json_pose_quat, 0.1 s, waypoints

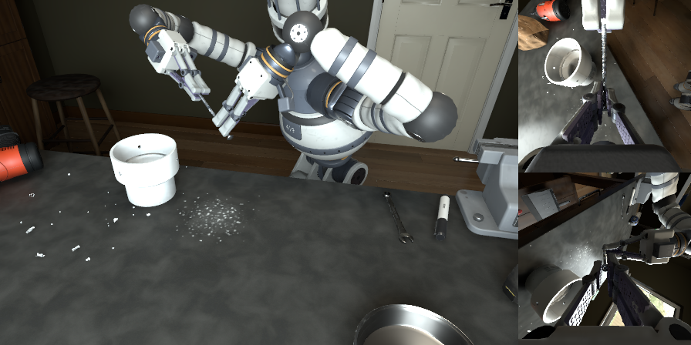R 437 108 183, -11 86 -49, -39 42 82, 8. L 419 205 140, 47 -40 -78, -88 -32 -36, 5. Camera 738 812 460, -46 -70 -54, -84 55 0
{"right": {"position": [0.437, 0.108, 0.183], "rotation": [0.055, -0.198, 0.841, 0.501], "gripper": 0.008}, "left": {"position": [0.419, 0.205, 0.140], "rotation": [0.014, 0.742, -0.584, 0.329], "gripper": 0.005}}

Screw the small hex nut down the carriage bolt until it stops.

{"right": {"position": [0.436, 0.108, 0.183], "rotation": [-0.027, -0.055, 0.864, 0.500], "gripper": 0.000}, "left": {"position": [0.419, 0.204, 0.140], "rotation": [0.012, 0.745, -0.583, 0.324], "gripper": 0.000}}
